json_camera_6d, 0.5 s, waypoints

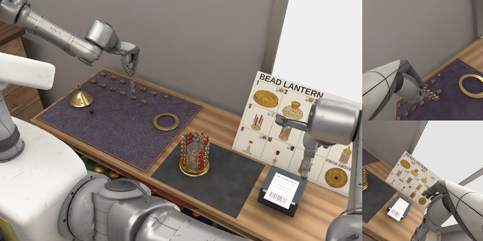R 308 87 838, -2 75 66, 50 -56 65, 104, tips 9 -10 133, 25 112 135, 6 113 135, -11 113 131. L -186 -184 1309, 0 73 69, -53 58 -62, 0, tips 17 -42 134, 18 -58 135, 7 -49 68, -12 -46 60. Base. Camera 939, 2 -75 -67
{"right": {"position": [0.308, 0.087, 0.838], "rotation": [-0.864, -0.345, 0.367, 0.504, -0.565, 0.654], "gripper": 0.104, "thumb": [0.009, -0.010, 0.133], "index": [0.025, 0.112, 0.135], "middle": [0.006, 0.113, 0.135], "ring": [-0.011, 0.113, 0.131]}, "left": {"position": [-0.186, -0.184, 1.309], "rotation": [0.849, 0.363, -0.383, -0.528, 0.582, -0.619], "gripper": 0.000, "thumb": [0.017, -0.042, 0.134], "index": [0.018, -0.058, 0.135], "middle": [0.007, -0.049, 0.068], "ring": [-0.012, -0.046, 0.060]}, "base": [0.000, 0.000, 0.000]}

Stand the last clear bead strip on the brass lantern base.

{"right": {"position": [0.308, 0.087, 0.838], "rotation": [-0.864, -0.345, 0.367, 0.503, -0.566, 0.653], "gripper": 0.104, "thumb": [0.009, -0.010, 0.133], "index": [0.025, 0.112, 0.135], "middle": [0.007, 0.113, 0.135], "ring": [-0.011, 0.113, 0.131]}, "left": {"position": [-0.074, -0.098, 1.159], "rotation": [0.840, 0.373, -0.394, -0.543, 0.574, -0.613], "gripper": 0.000, "thumb": [0.020, -0.066, 0.123], "index": [0.023, -0.034, 0.123], "middle": [0.007, -0.049, 0.068], "ring": [-0.012, -0.046, 0.060]}, "base": [0.000, 0.000, 0.000]}
